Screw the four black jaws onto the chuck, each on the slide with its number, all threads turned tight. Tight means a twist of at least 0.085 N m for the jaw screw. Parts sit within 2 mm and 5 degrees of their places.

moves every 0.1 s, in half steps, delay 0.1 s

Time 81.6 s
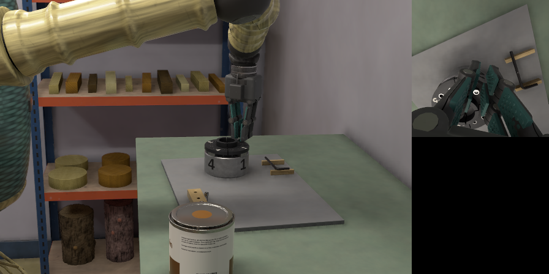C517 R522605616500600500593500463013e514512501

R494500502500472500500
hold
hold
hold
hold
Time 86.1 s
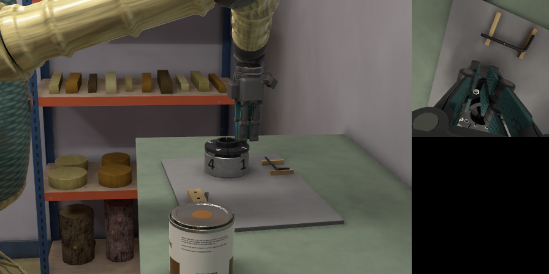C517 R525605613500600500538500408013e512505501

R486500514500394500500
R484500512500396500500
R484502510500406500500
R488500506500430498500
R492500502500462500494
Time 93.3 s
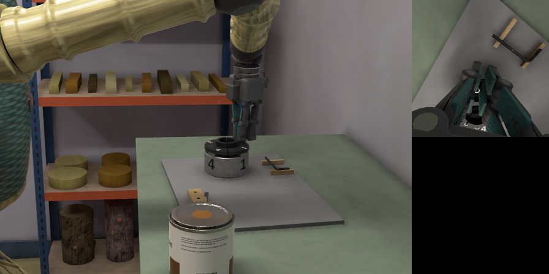C517 R524606613500600500549500413008e513507500

R502498494500544500500
R502498494500542500500
R502498494500538500500
R500498494500530500500
R500498496500522500500
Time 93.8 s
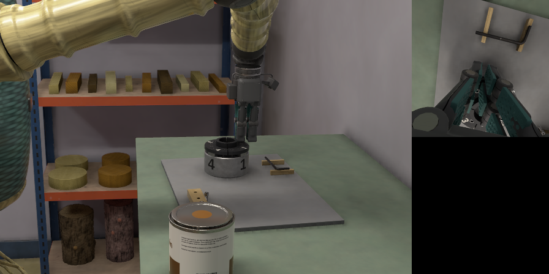C517 R525606611500600500513500401008e512504500

R500498498500514500500
hold
hold
R500498500500500500510
R500498500500500500505
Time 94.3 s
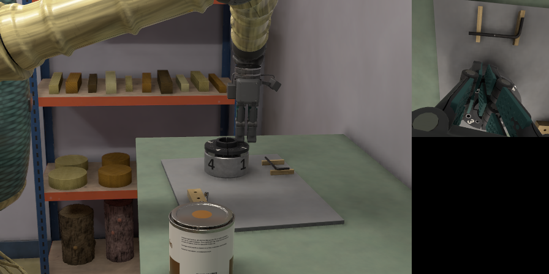C517 R525606611500600500501500400008e511503500

hold
hold
R500502500500496500500
R498500504500476500500
R498500508500452500500e502508506
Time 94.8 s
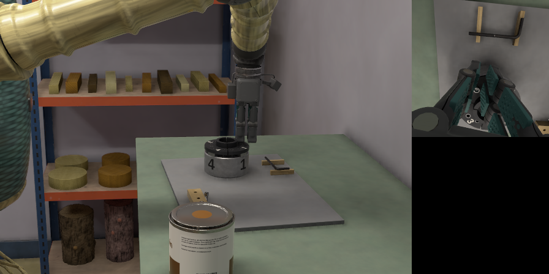C517 R525606611500600500503500400013e511503500

R496500512500426500500
R494498516500404500500
R490500516500398500500
R488502512500406500500
R490500508500430498500
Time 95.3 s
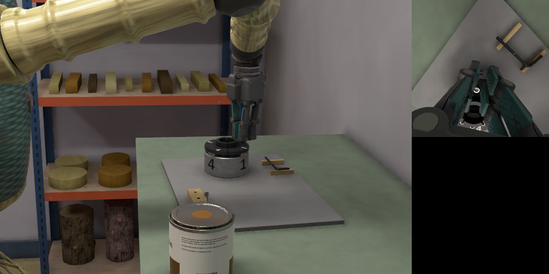C517 R523606614500600500567500426013e513509500

R492498504500456498500
R496498502500478500500
hold
hold
hold
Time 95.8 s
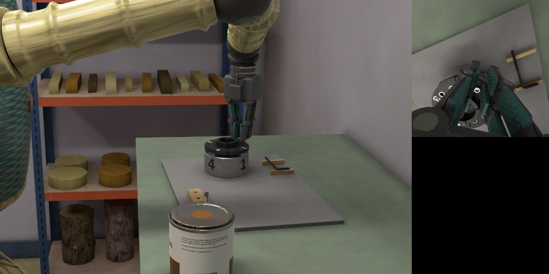C517 R522605615500600500590500456013e514511500

R502500498500520500487
R506500496500540500500
R506500496500548500500
R506500496500548500500
R506500496500546500500
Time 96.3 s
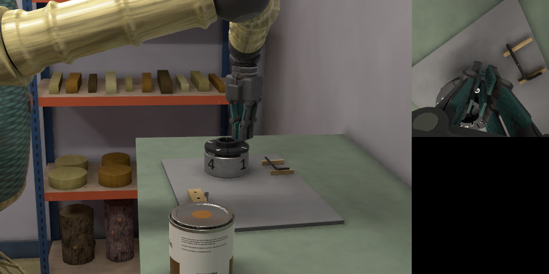C517 R523606614500600500577500436008e513510500

R506500494500546500500
R504500494500546500500
R504500494500546500500
R504500494500540500500
R502500496500534500500
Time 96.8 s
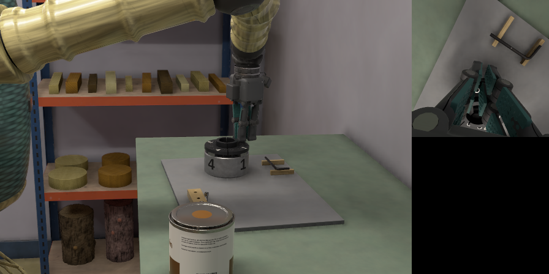C517 R524606613500600500543500410008e513507500

R502498496500528500500
R502498498500520500500
R500498498500510500500
R500498500
hold
